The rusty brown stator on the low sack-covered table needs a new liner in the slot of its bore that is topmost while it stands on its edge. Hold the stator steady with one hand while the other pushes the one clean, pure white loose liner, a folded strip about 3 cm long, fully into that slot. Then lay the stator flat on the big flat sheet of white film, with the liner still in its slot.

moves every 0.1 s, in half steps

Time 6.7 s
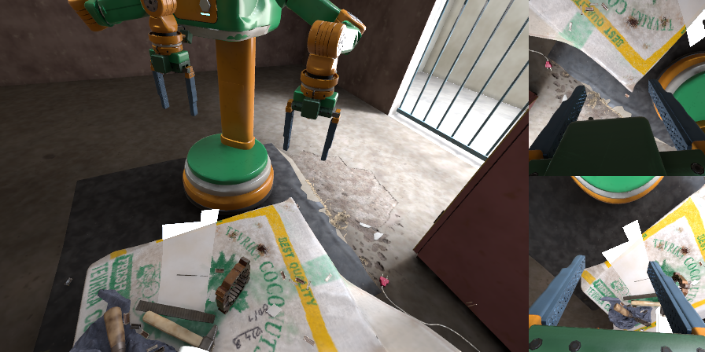C541 R446574399499600500592501462080e400522420 L526581366499600500407499538080e547525412

R500502502500500500466 L500500502500500500480
R512504510505502493500 L495500497498500500500
R532506523511508482500e496498501 L488498488494502503500
R554504536517514469500e493506505 L476494475489504506500
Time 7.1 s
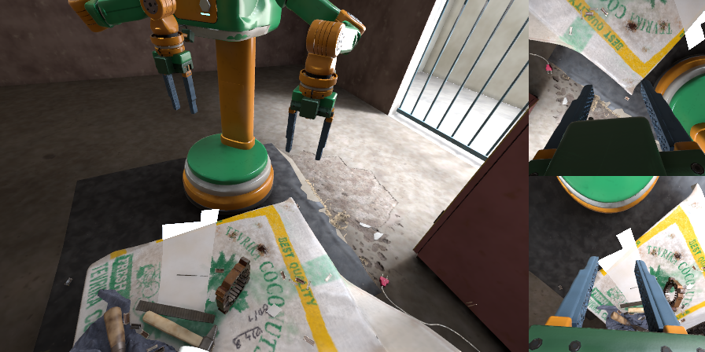C541 R450574402508600505591495458046e400523420 L524580364498600497408499539060e547525412

R570498546524518460500 L466490463485504506500
R579490548527522455500 L458486454481504509500
R583480548531524453500 L451484445478506512500
R578470542533526454500 L448484441476508512500
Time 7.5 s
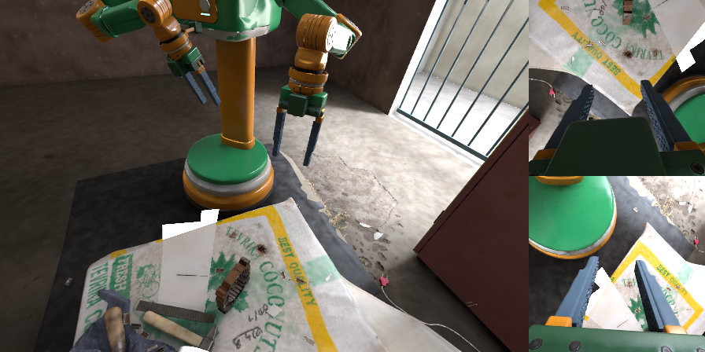C541 R467571412540589520578478442046e399529423 L515577353491598484410498543060e544527408

R575462537533528454500 L448484439474506512500
R570454529535530456500 L448484441474506512500
R564448522538530458500 L446484442474508512500
R559442513538532458500 L446482440474508512500
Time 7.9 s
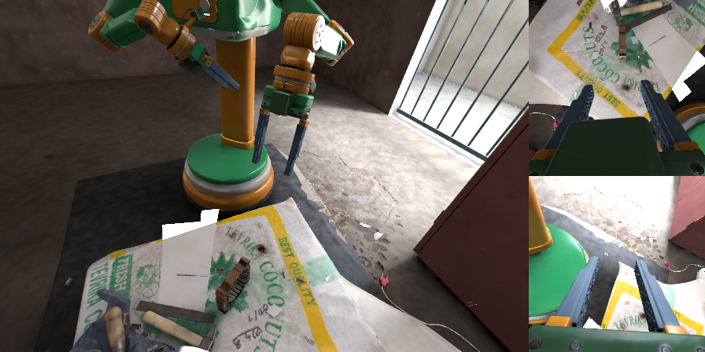C541 R481562417569566528556475421046e400536428 L503573341482593468412499548060e539530404

R554436506540532459500 L446482440474506512500
R544434497540532461500 L450484443476506512500
R537434488543534463500 L456486450478506512500
R529434479545536462500 L463488459481504509500
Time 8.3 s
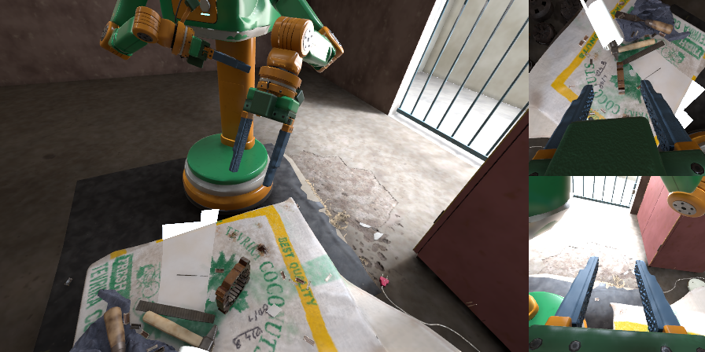C541 R491548415590536524529490405046e401542434 L493570330473585455414500552060e534533400

R522434470545534462500 L473492472485504506500
R514438463545534464500 L485496484
R507442456545534466500 L493498495496500503500
R498448448548534468500
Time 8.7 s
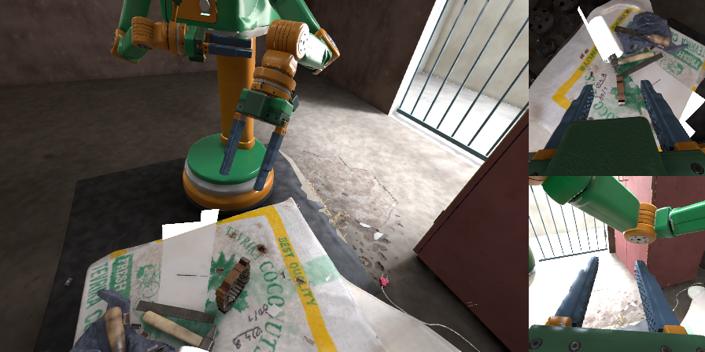C541 R493535407599507507506518402046e403547440 L490569326470582451415500553060e531534399

R489454443550534468500
R480462436550536468500e513518530
R473472433550536470500e513516530
R469482430552536471500
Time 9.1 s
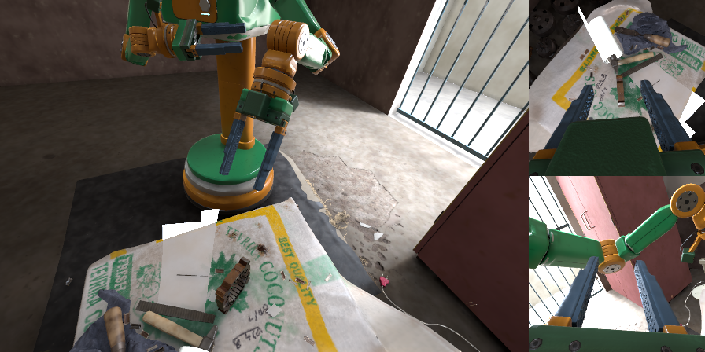C541 R489527393597487481490553416046e405550446 L490569326470582451415500552060e532533399

R463494431552534473500
R456504430552534473500
R451514431552534473500
R445528434552534473500
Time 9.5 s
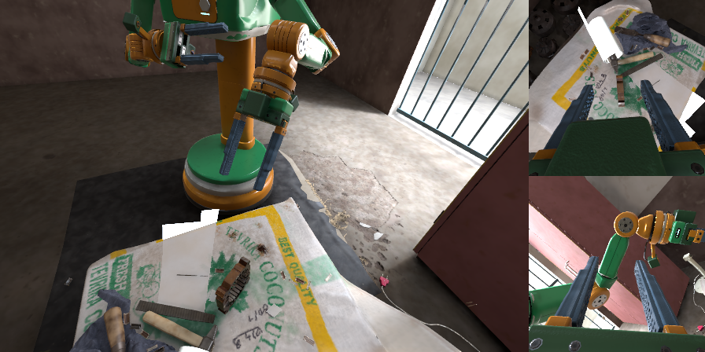C541 R481527380588482455486580441046e405552451 L490569326470582451415500552060e532533399

R442538438553534475500
R441550445555534477500e491504518
R437560449555534477500e508510525
R441562461549530480500
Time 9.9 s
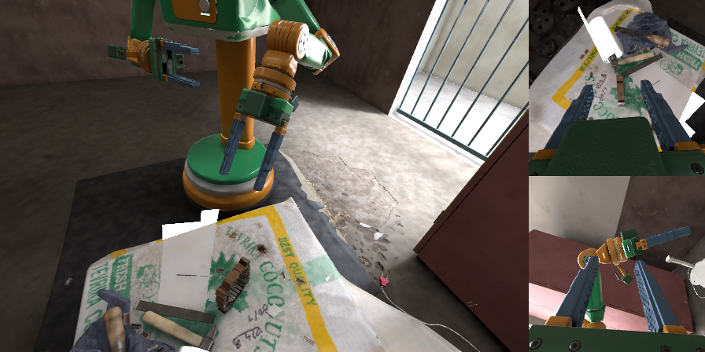C541 R467538367569492428495598484046e404553455 L490569327470582451415500552060e532534399

R451558471542526485500
R467542483527518492500
R485522492512508496500
hold
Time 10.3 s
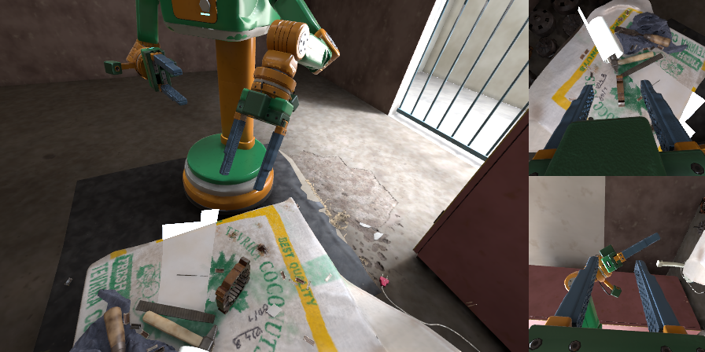C541 R461545364562500421500600500046e409555459 L490569326470582451415500552060e532534399

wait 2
R498502502
hold
L500502502
hold
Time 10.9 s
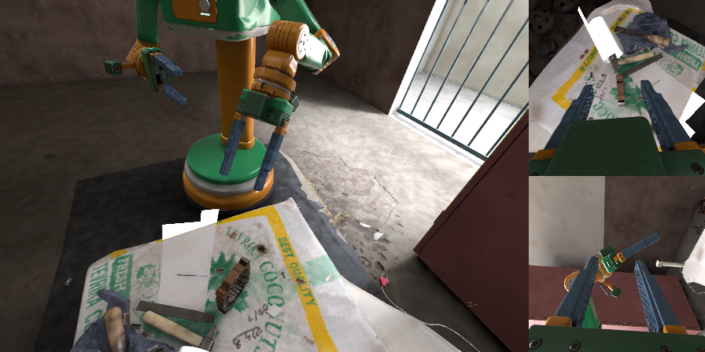C541 R461545364561500421500600500046e409555459 L490569327470582451415500552060e532534399

hold
hold
R500504502 L498504502
R500512502e506510499 L498512502e496512499
R498524502e506522499 L500522502e498522498
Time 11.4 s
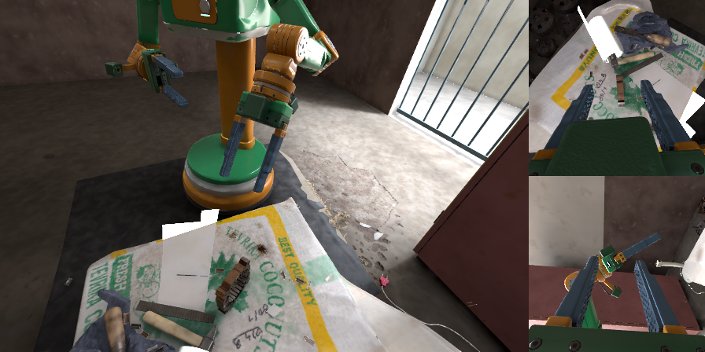C541 R461546364561500421500600500046e409556459 L490571327470582451415500552060e531535400

R498534500e504534497 L500530500e500532498
R498542500e502540498 L500540500e500538498
R498550500e500542498 L498548502e500542500
R498556502e496542499 L498554502e498544500
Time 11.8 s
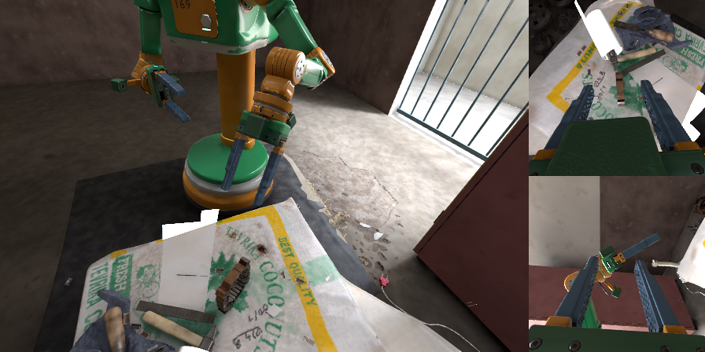C541 R461556364561500421500600500046e409564460 L490580327470582451415500552060e531543400

R500550502e498542498 L500548502e498542500
R500546500e500542498 L500546502e500542498
R498546500e502544498 L498544502e500542498
R498546500e502544500 L498544500e500542498
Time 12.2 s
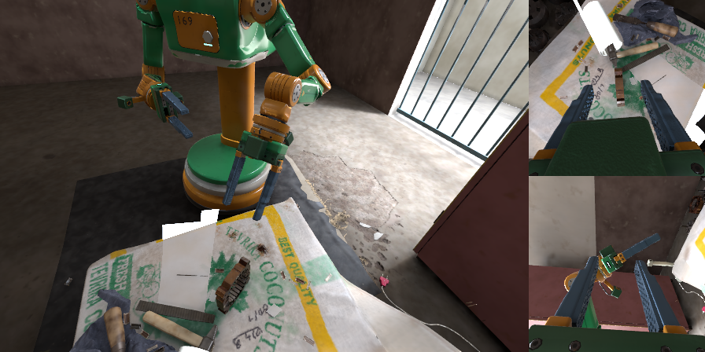C541 R461565364561500421500600500046e409573459 L490589327470582451415500552060e531552400

R498544502e504544499 L500540500e499540496
R498544502e502544500 L500542500e500540498
R498546500e502542498 L500544502e500540498
R500544500e502542498 L500544502e500540498
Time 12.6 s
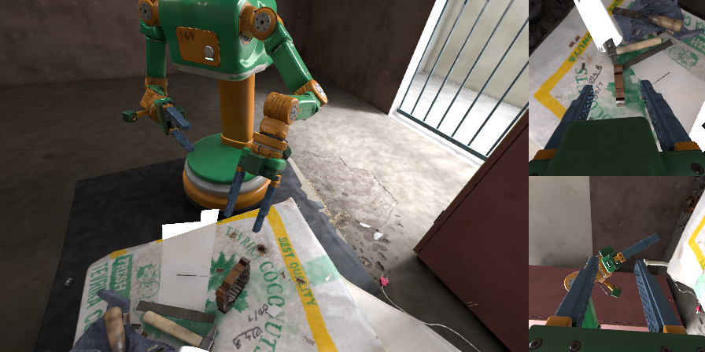C541 R461575364561500421500600500046e409582460 L490599327470582451415500552060e531561400

R500544500e502544498 L498544502e500542498
R498544502e502544500 L498542500e500540498
R498546502e502544500 L500544500e500542498
R500544500e502542500 L500542502e500540498
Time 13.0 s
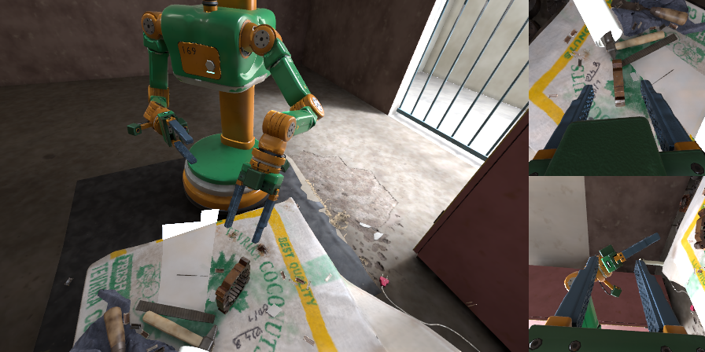C541 R461582364561500421500600500046e409591460 L490606326470582451415500552060e531570400

R500544500e502542498 L500542502e500540498
R498542500e502542500 L500540500e500540498
R498542502e502542500 L500540500e500538498
R500544502e502542500 L498542502e502540498
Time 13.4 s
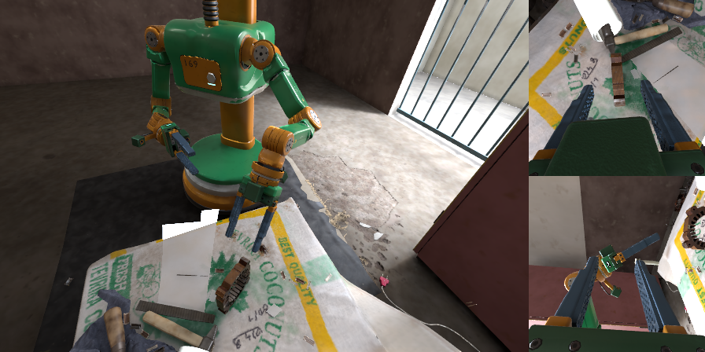C541 R461592364561500421500600500046e409600460 L490616327470582451415500552060e531579400

R500546500e502544500 L500546502e502542498
R498544500e504544497 L500542500e500540498
R498536500e506544499 L500534500e501538496
R500526500e508536499 L498524502e501530496
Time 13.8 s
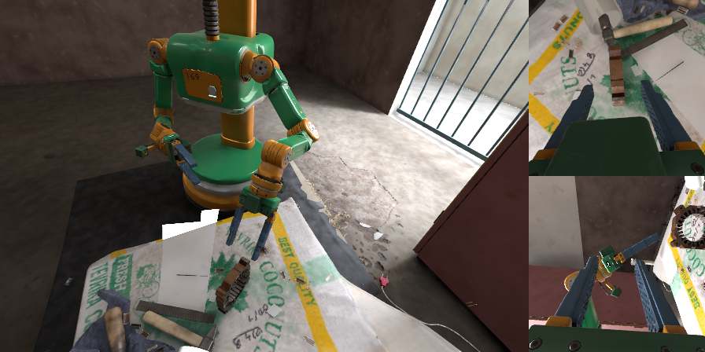C541 R461599364561500421500600500046e409609460 L490624327470582451415500552060e531588400

R500516500e506520497 L500514502e500516498
Re502506500
hold
hold
L492520489500500500484
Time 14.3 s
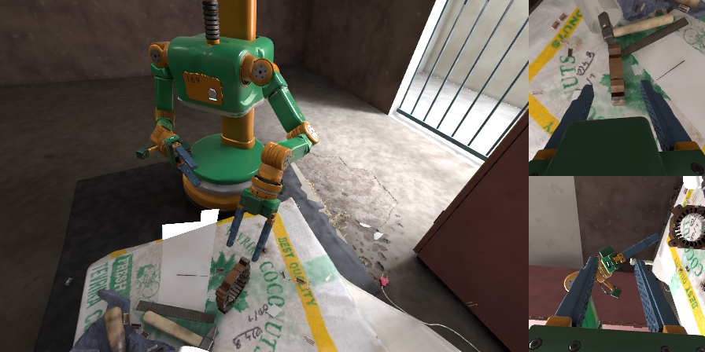C541 R461601364561500421500600500046e410611459 L490625327470582451415500552060e531590400

L486540478
L479558469
L476566463
L479560467
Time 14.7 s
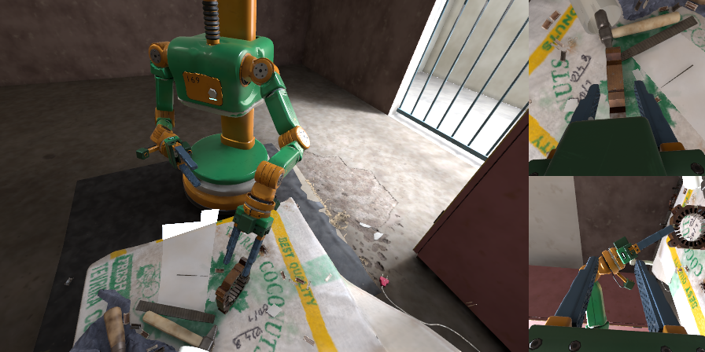C541 R461601364561500421500600500046e410611459 L486636320470582452415500553044e524593396

L484546474
L490526485498502500500
hold
L500502500
